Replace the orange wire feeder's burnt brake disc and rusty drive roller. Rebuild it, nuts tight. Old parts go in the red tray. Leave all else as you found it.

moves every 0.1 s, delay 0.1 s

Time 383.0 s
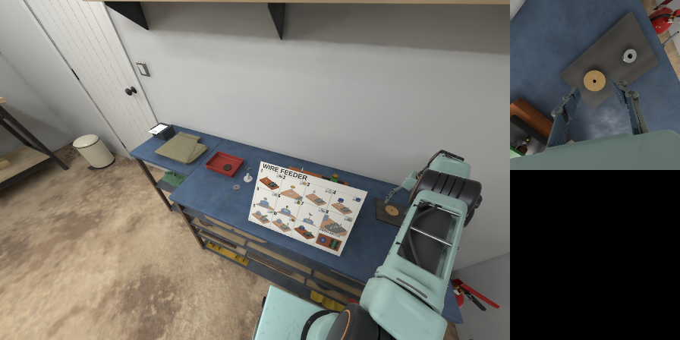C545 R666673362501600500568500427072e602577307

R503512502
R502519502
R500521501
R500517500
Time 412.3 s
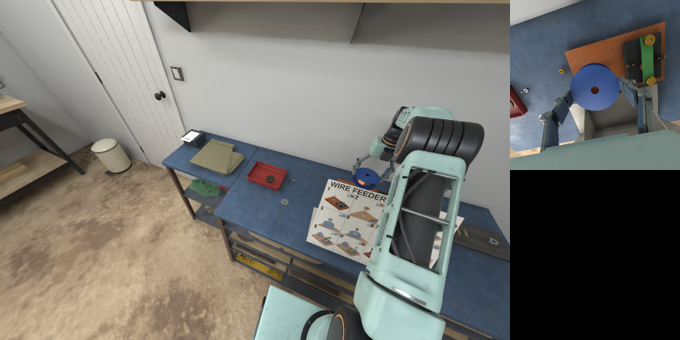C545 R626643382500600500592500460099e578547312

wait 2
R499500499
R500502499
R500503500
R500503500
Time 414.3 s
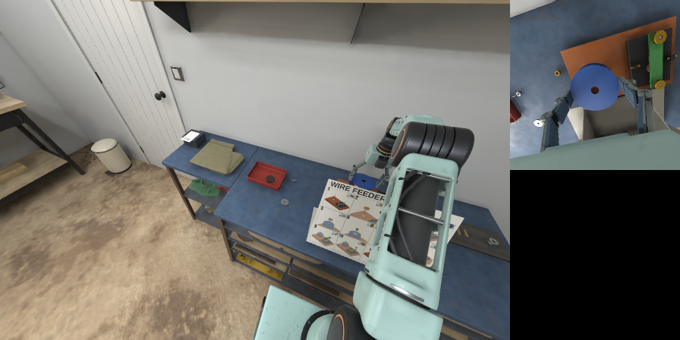C545 R626654381500600500592500460099e579552314

R500521500
R500518500
R500512500
R500506499
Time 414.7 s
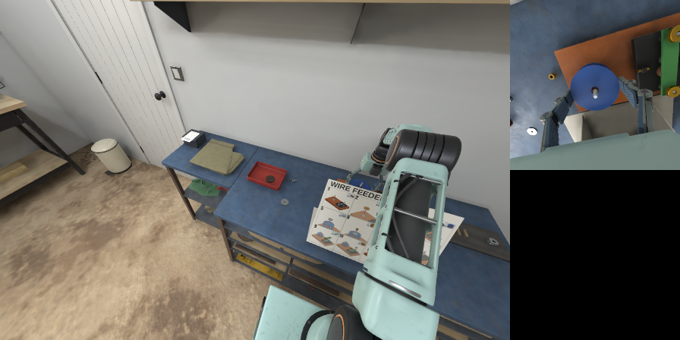C545 R626664382500600500592500460099e580557316

R500501499
hold
hold
R500500500500500500513
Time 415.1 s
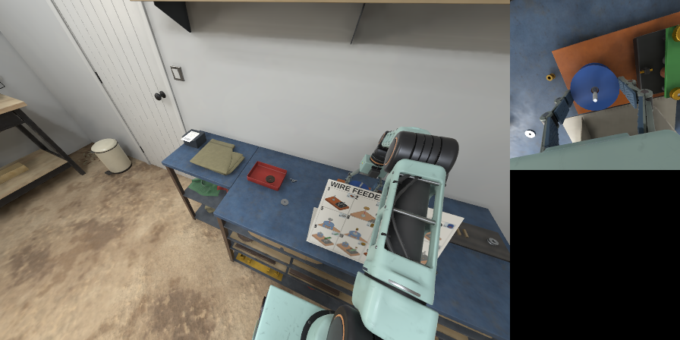C545 R626666381500600500592500460099e581558316

hold
hold
hold
R500500500
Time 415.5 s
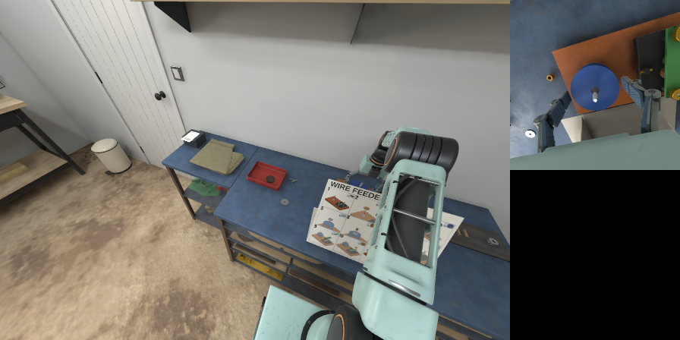C545 R626666382500600500592500460112e581558316

R500494500
R500485499
R500472499
R500461500
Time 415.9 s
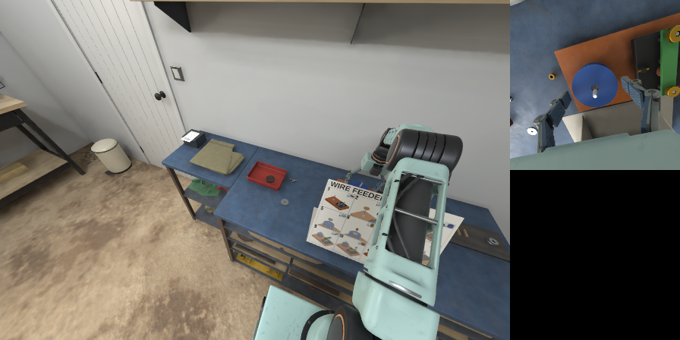C545 R626661381500600500592500460112e580556316

R499454501
R495456501
R481468504499500500500
R466483509
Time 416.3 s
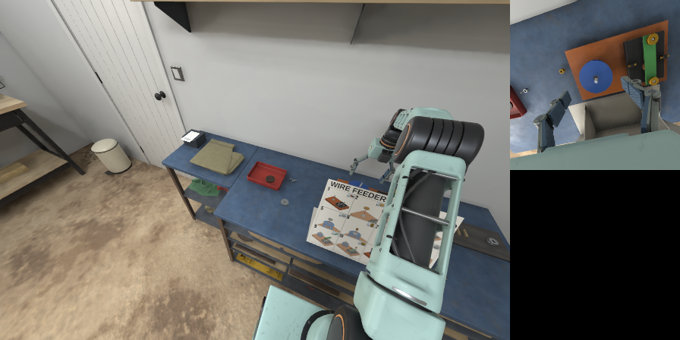C545 R622641382500600500591500460112e576546312

R455500512
R452511512
R450516512
R450516512
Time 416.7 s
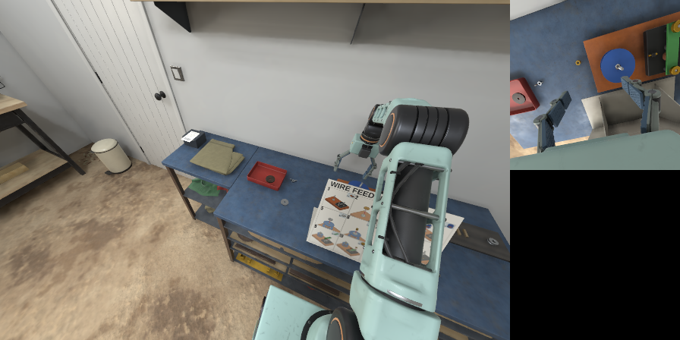C545 R604643387501600500592499460112e568542313

R451516512
R451516511e474501508
R452516508
R449516505
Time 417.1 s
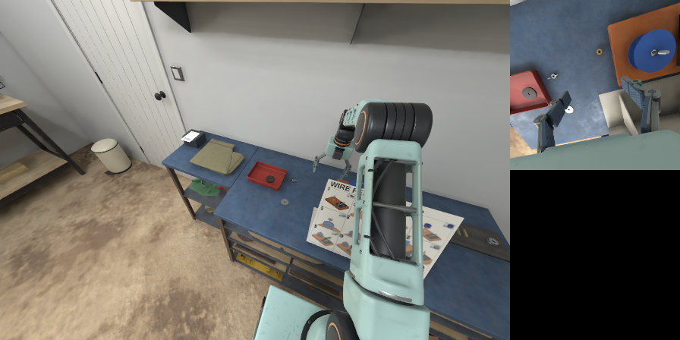C545 R583651391501600499592499460112e558542317

R449516499
R451515493
R453515487
R454515481
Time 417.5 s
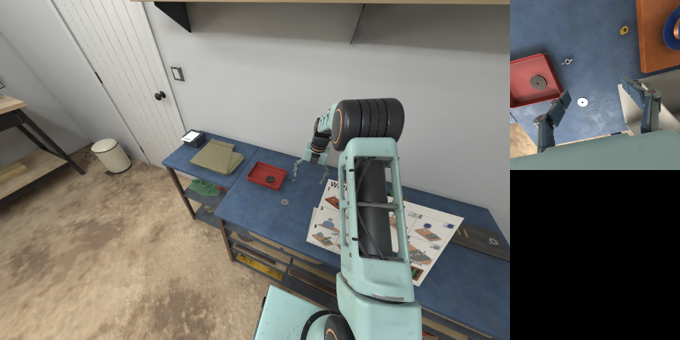C545 R561658390501600500591499460112e547541318

R454515476
R459515475
R465522478
R475528484
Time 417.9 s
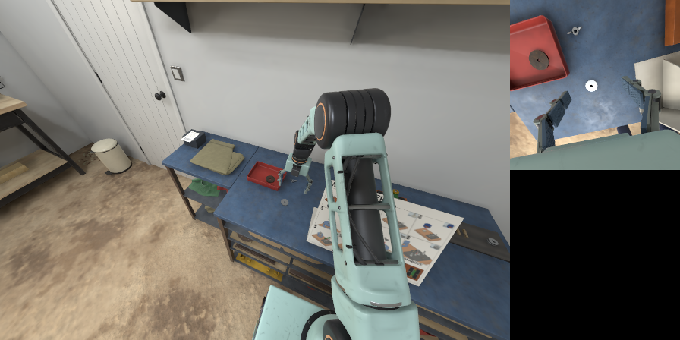C545 R541666379501600500591499460112e535537315

R486528491
R495523497500500501500
R499515500
R500509500
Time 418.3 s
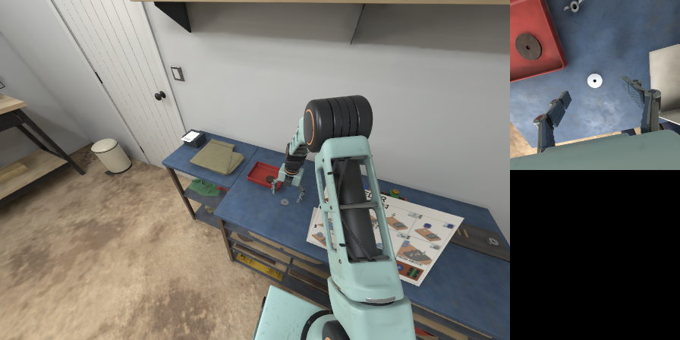C545 R537676376500600500592500460112e533540317

R500503500
hold
hold
hold
R500506500500500500460
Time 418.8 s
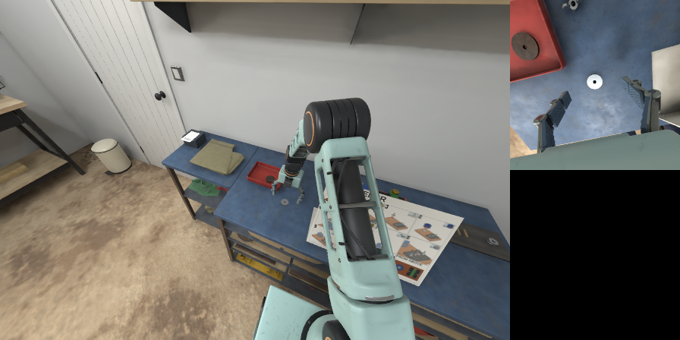C545 R537677376500600500592500460112e533542318

R500512500500500500460
R500517500500500500460
R500517501500500500460
R500514500500500500462
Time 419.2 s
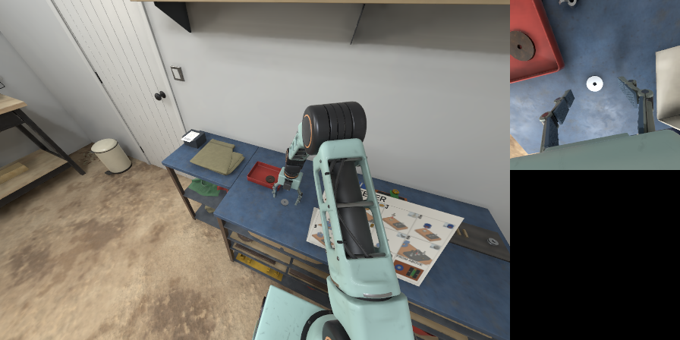C545 R537682376500600500592500460094e534545320

R500509500
hold
hold
hold
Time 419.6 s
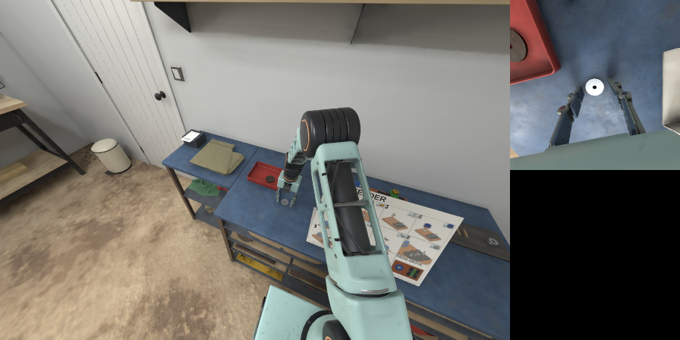C545 R537686376500600500592500460056e534548322

R500500500
R500500500500500500460
R500500500500500500460
R500500500500500500460
R500500500500500500460
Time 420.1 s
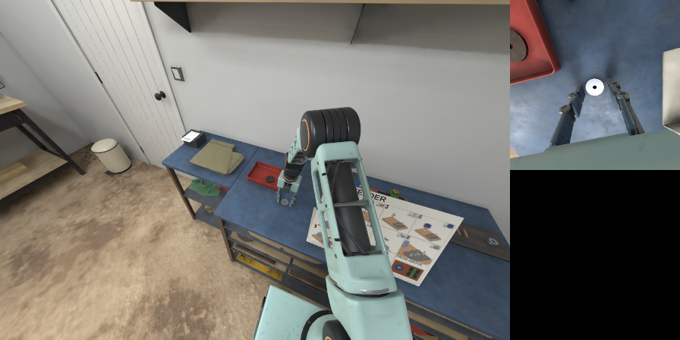C545 R537686376500600500592500460046e534547322

R500500500500500500490
R500500500500500500490
R500500500500500500490
hold
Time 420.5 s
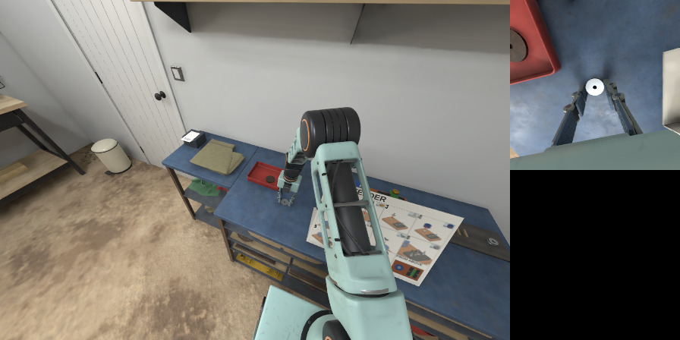C545 R537686376500600500592500460039e534547322

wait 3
R500493500
R500485500
R500472500
R500462500
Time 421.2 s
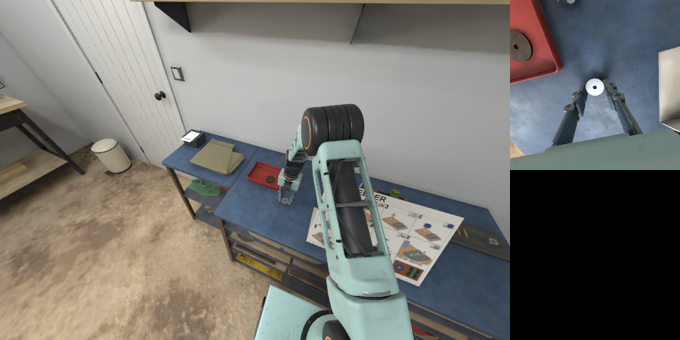C545 R537679376500600500592500460039e534543319

R500458500
R501457500
R503457500
R507458500
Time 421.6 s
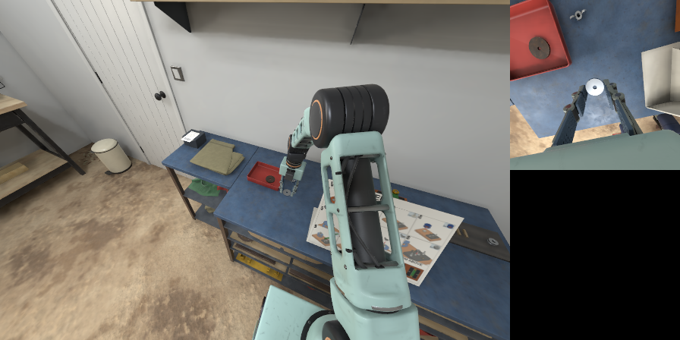C545 R537663377500600500592500460039e534534313

R522467501
R538477502
R548485503
R551489503
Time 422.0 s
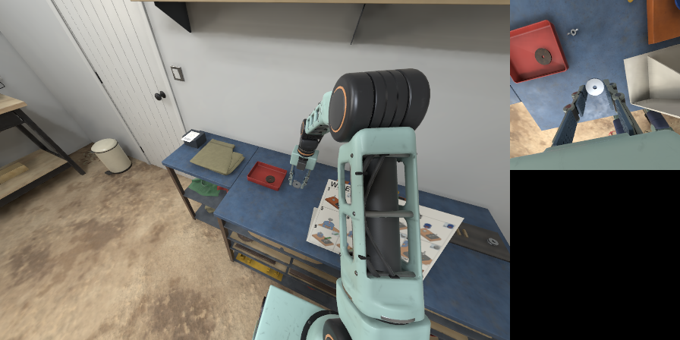C545 R552649377500600500592500460039e541528307

R552492503
R552492503
R553492503
R552493503
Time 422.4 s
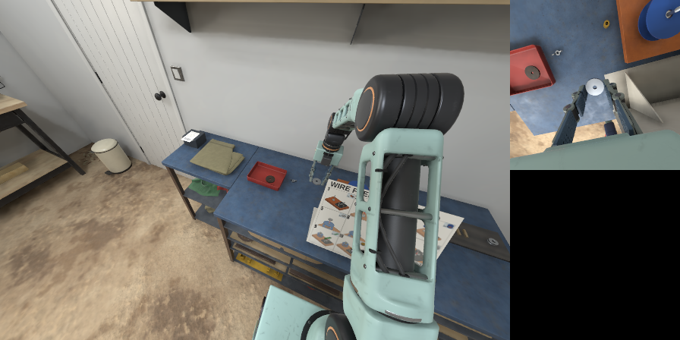C545 R575645379499600500592500460039e552529308

R552493503e520509504
R552492503
R552492502
R552492502500500499500
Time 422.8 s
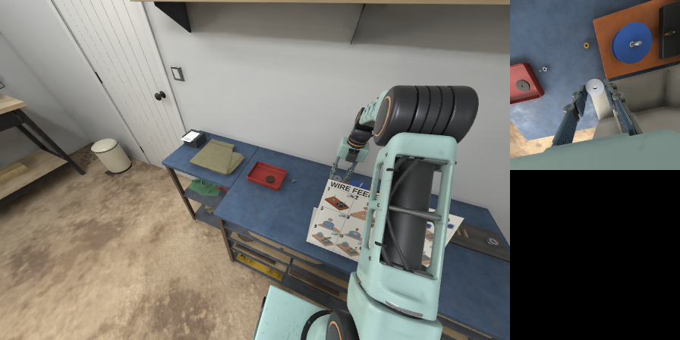C545 R598642380499600499592500460039e562534310

R552492503
R550494503
R545503502
R539513502
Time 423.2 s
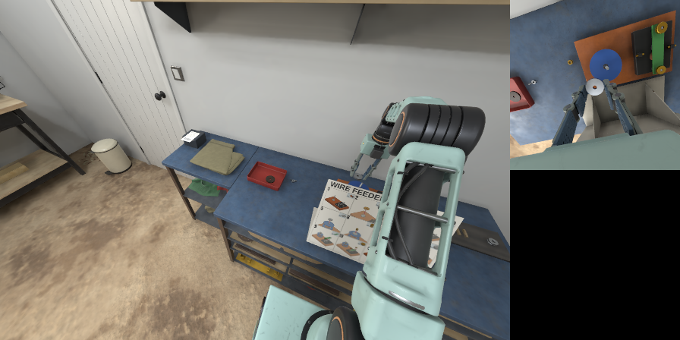C545 R620640381500600499592500460039e574544312

R523519502
R508520501
R501514500
R500509500
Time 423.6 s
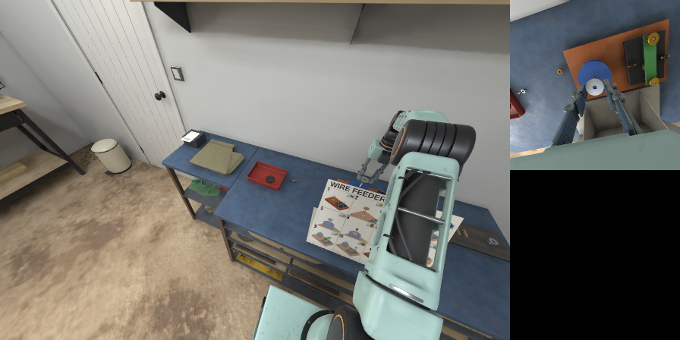C545 R626648381500600499592500460039e578550313

hold
R500501500
hold
hold
R499502500
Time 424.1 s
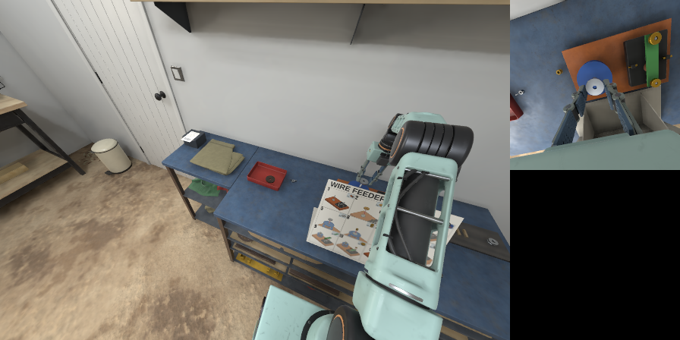C545 R626649381500600499592500460039e578550314

R499504500
R500505500
R500505500
R500504500
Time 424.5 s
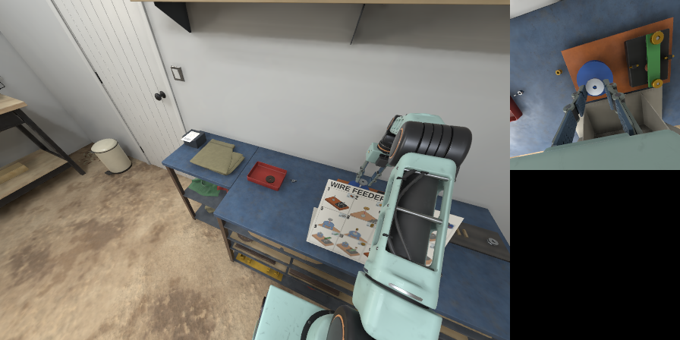C545 R626651382500600500592500460039e578551314

R500504500
R500503500
R500503500
hold
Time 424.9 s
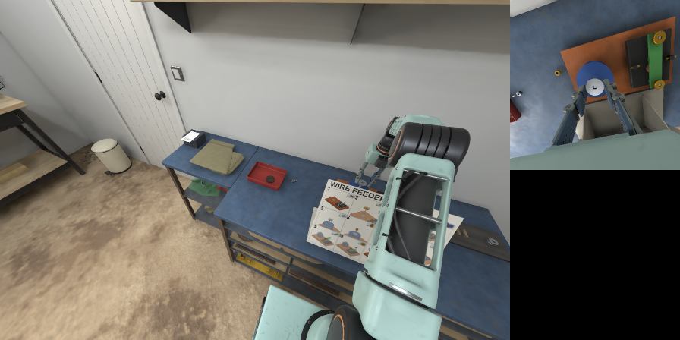C545 R626652382500600500592500460039e579552314

hold
hold
R500505500
R500511500
R500517500
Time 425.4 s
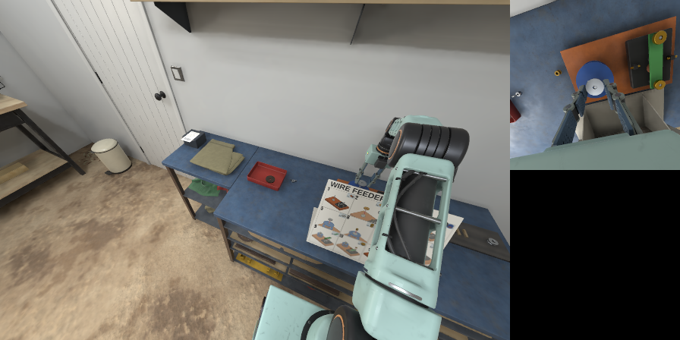C545 R626654382500600499592500460039e579553315

R500518500
R500514500
R500509500501500500500
R500503500
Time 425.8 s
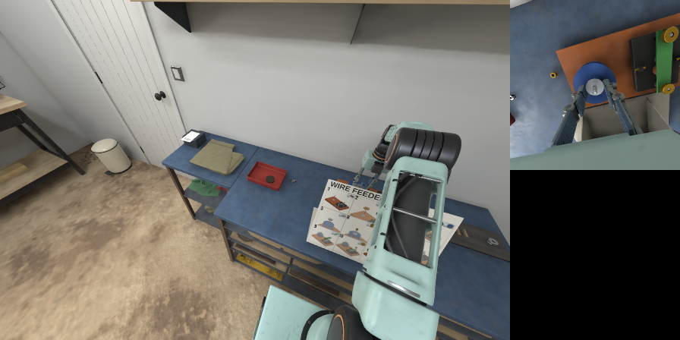C545 R626661381500600499592500460039e580556316

hold
hold
R500501500500500500514
hold
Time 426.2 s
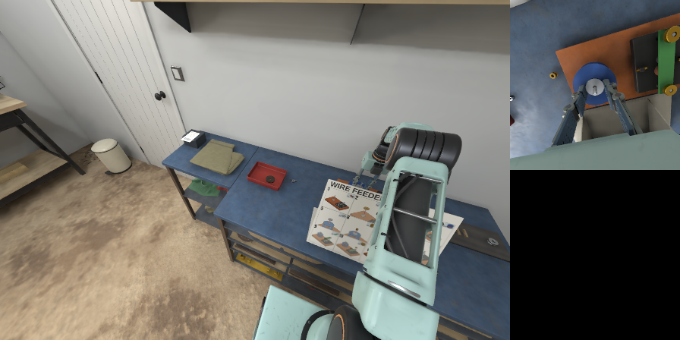C545 R626661381500600500592500460039e580555316

hold
hold
R500498500
R500492500
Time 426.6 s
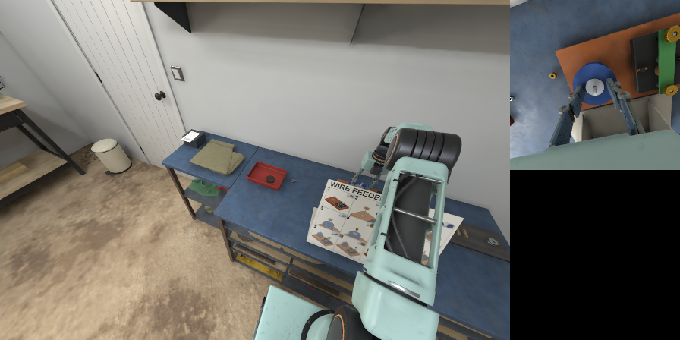C545 R626661381500600500592500460053e580555316

R500484500
R500472500
R499462501500497500500
R492465507500485500500
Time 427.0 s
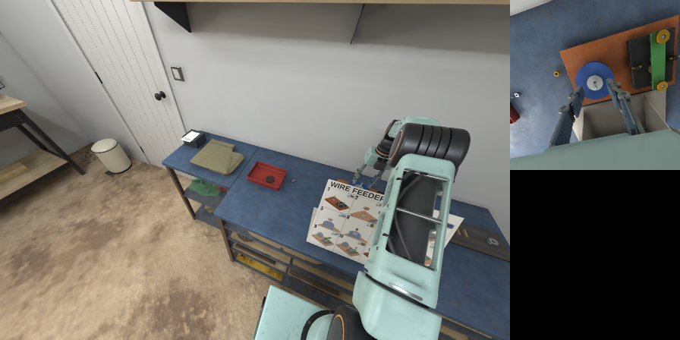C545 R625649382500600501592500462053e578550313

R484478514499472500500
R477501520499460500500
R473520523499452500500
R471529525500449500500
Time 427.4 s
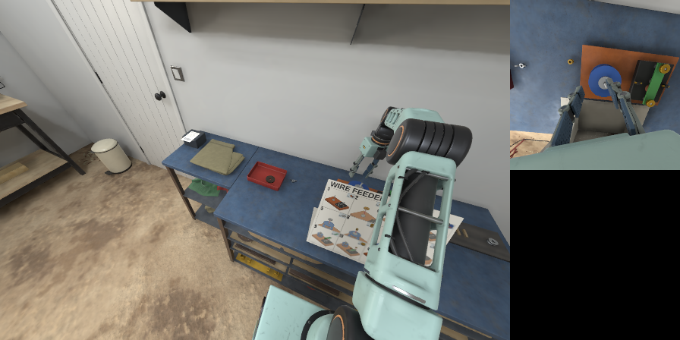C545 R618646388500600500600500508053e577550314

R472528525500450500500
R472529524500450499500
R474531523501453500500
R479535518501463500500
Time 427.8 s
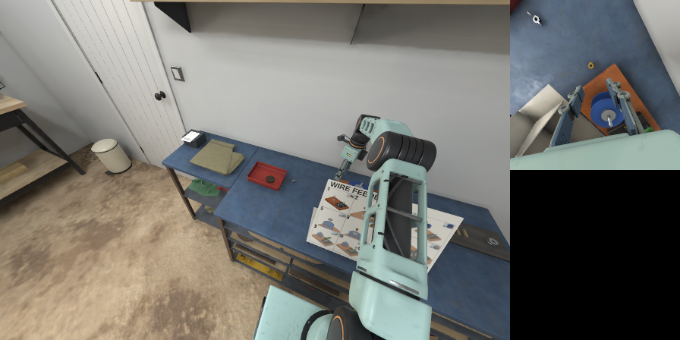C545 R604661400500600499559501581053e575565322

R488536511501477500500
R494531506501489500500
R498525502
R500517501
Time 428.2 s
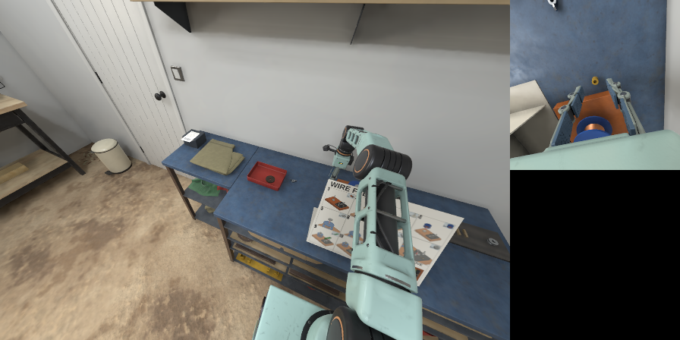C545 R600675403500600500540500592053e575575325

R500509500500500500500
R500504500
hold
hold
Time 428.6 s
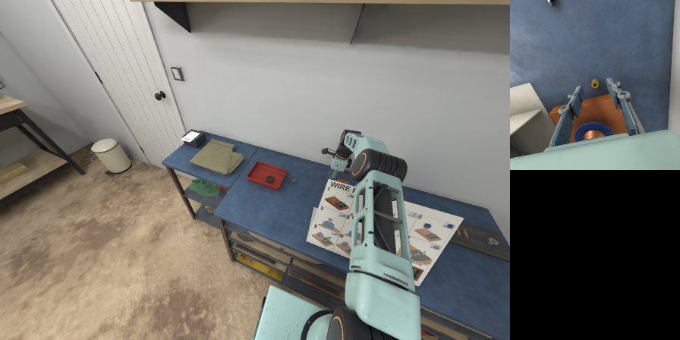C545 R600678403500600500540500592053e575577325

hold
R501505500500500500481
R501510499
R501515499
R500516500
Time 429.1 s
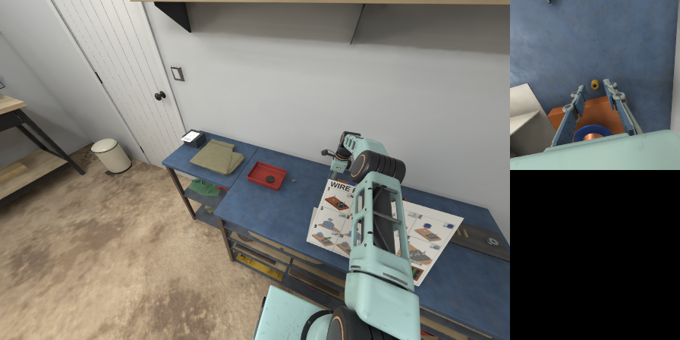C545 R601680403500600500540500592034e575578325

R500513500
R500508501
hold
hold
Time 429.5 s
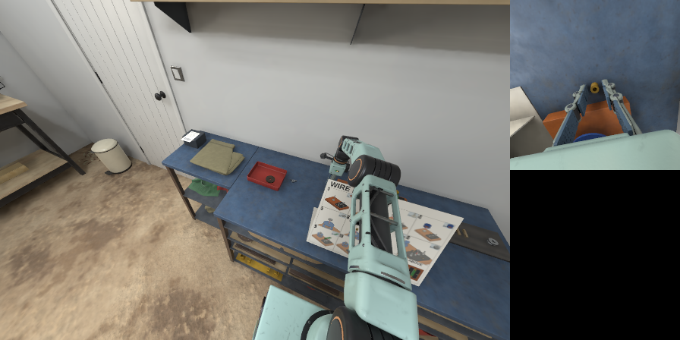C545 R601685403500600500540500592034e575583326

hold
R500500499500500500466
hold
hold
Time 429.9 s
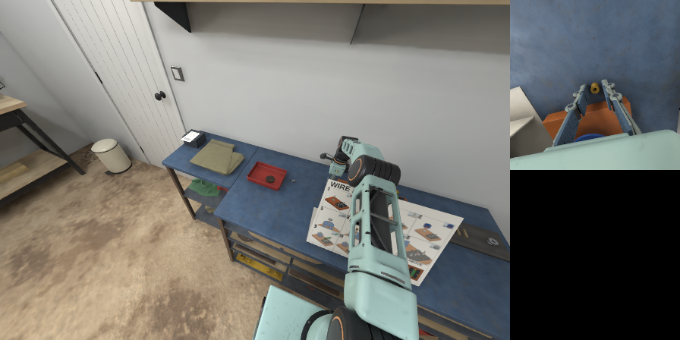C545 R601685403500600500540500592029e575583326

hold
hold
hold
hold
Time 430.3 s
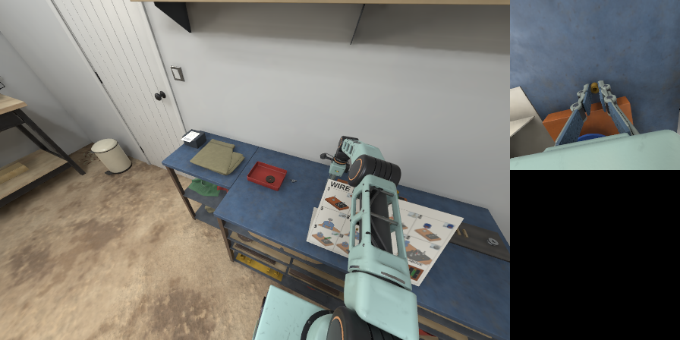C545 R601685403500600500540500592017e575582326

hold
R500494500
R500486500500501500500
R502474499501503500500
R504465497500507500500
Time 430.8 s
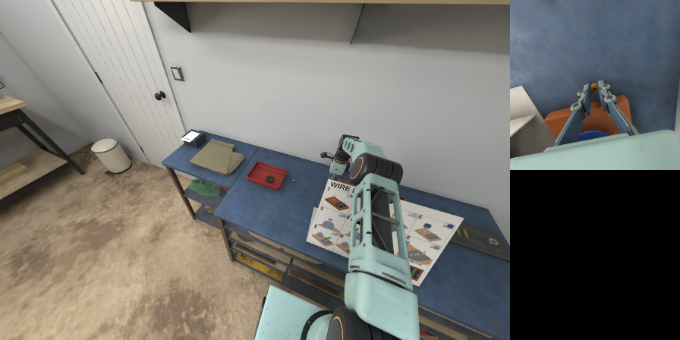C545 R601682403500600500541500591017e575580325

R510460491500517500500
R515461485499528500500
R521461481500538501500
R525462479500543501500
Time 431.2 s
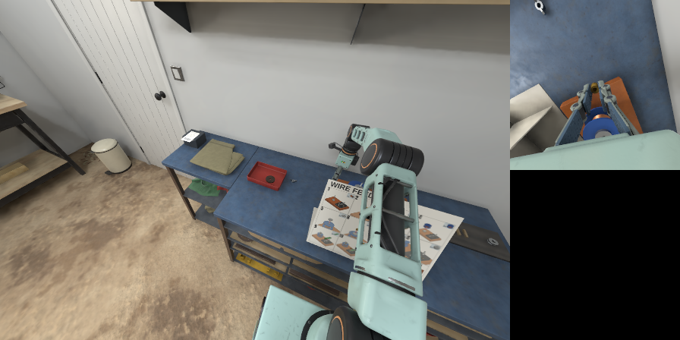C545 R606664399501600500568499573017e576562320

R526463478499545501500
R525463478499545501500
R525463477499546500500
R525466478499545500500e498482490
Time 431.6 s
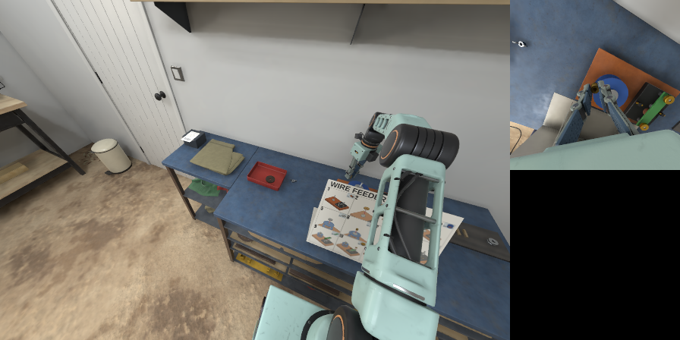C545 R616650390500600501598500522017e577553315

R522483482500539500500e499490494
R516503486500529500500e502498498
R510515492499517500500e502504500
R503517498e502507503
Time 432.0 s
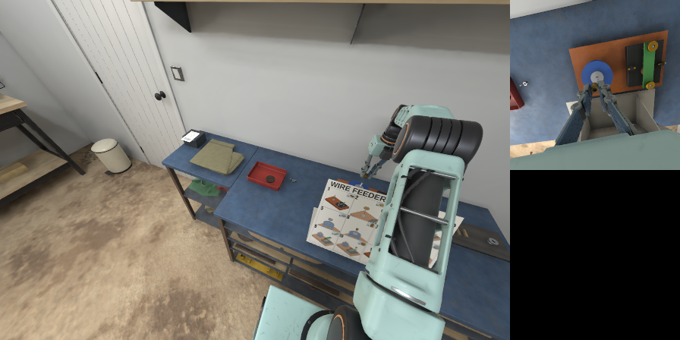C545 R625642382500600500593500464017e577547312

R500513500e500504503
R500508500
R500504500
hold
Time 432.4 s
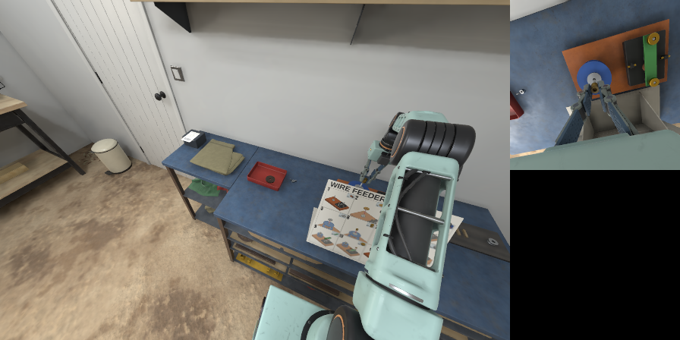C545 R626648381500600500592500460017e578550313

hold
hold
R499502500
R499504501
R500505501
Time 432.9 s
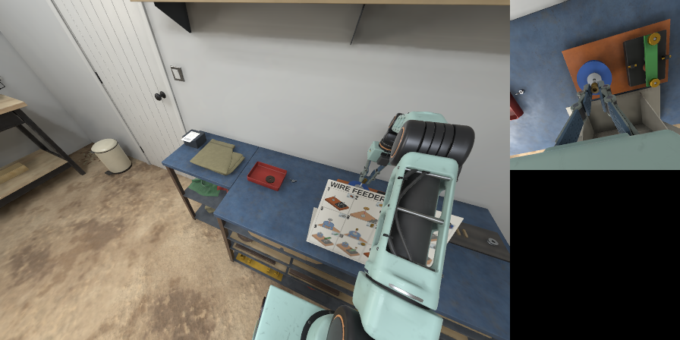C545 R626648381500600500592500460017e578550314

R500505500501500500500
R500504500
R500503500
R500503500
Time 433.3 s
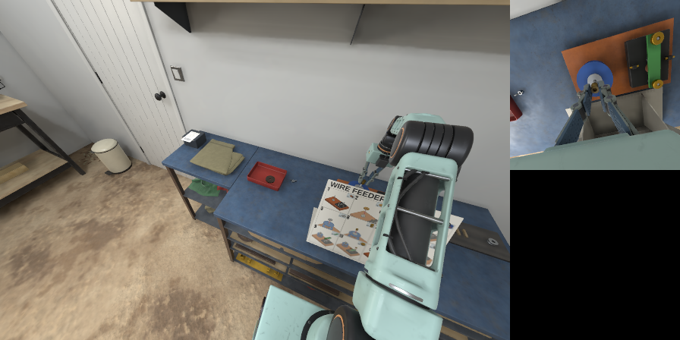C545 R626651382500600500592500460017e578550314

R500503500
R500502500
hold
hold
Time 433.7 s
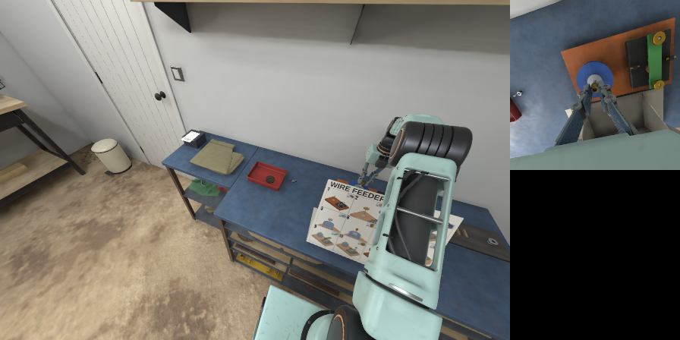C545 R626652382500600500592500460017e578551314

hold
R500504500
R500509500
R500514500
R500516500
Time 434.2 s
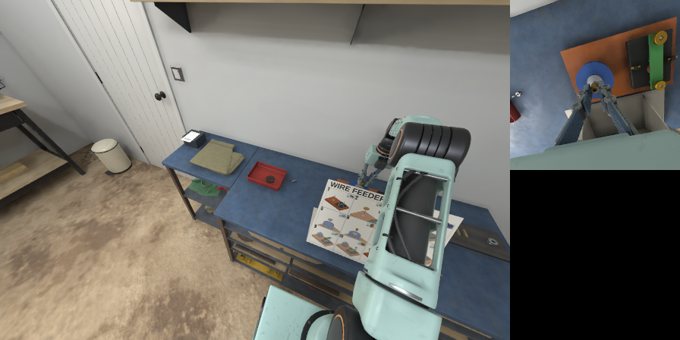C545 R626654382500600500592500460017e579552315

R500513500
R500507500
R500503500
hold
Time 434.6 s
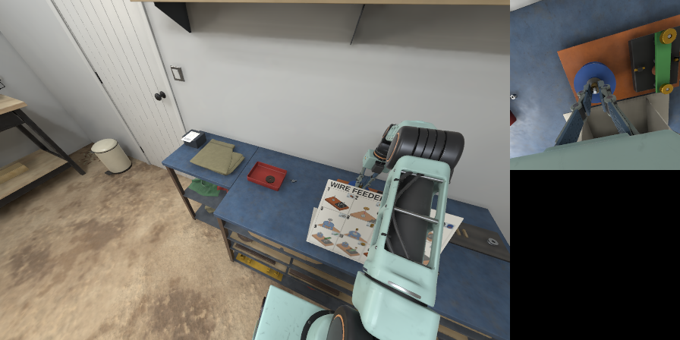C545 R626659382500600500592500460017e579554315

hold
R500501499500500500517
hold
R500500500
hold
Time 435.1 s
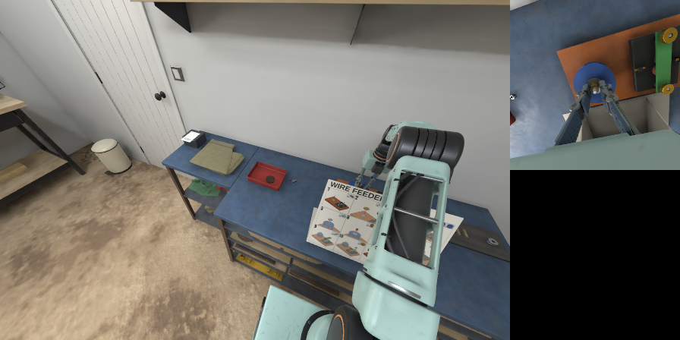C545 R626659381500600500592500460027e579554315

hold
hold
R500497500
R500490500
R500478500
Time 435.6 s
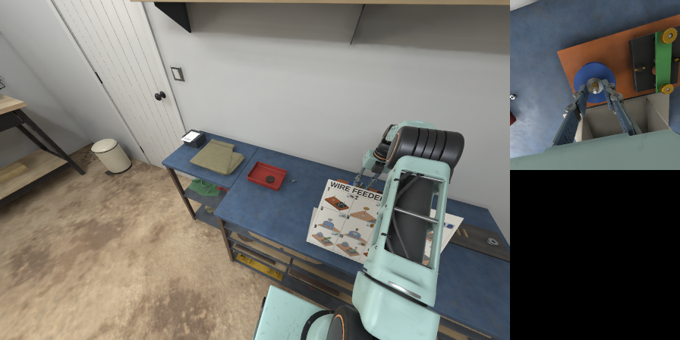C545 R626659381500600500592500460034e579554315

R500466500
R492464503500496500500
R480469509500490500500
R467485515499484500500
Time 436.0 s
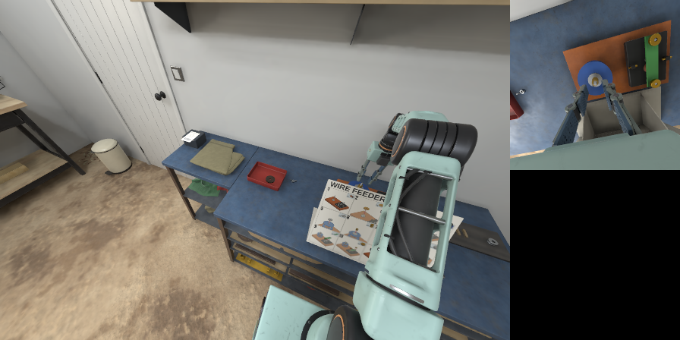C545 R625646382500600501593500462034e577548313

R459503518499479500500
R456515520499477500500
R454518520500477500500
R456517520500478500500
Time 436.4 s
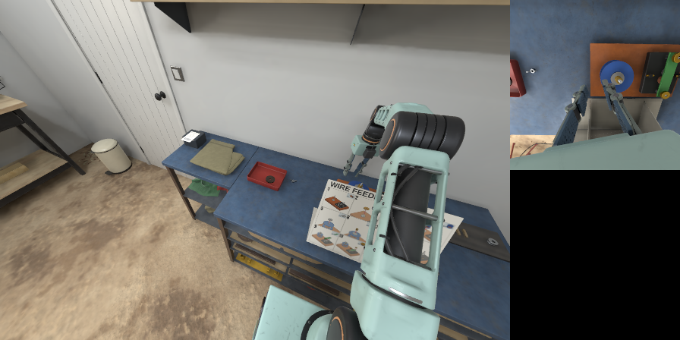C545 R608645389500600500600500491034e570547315

R454517520500476500500
R454517521500476500500
R455517520500477500500
R455517521501477500500
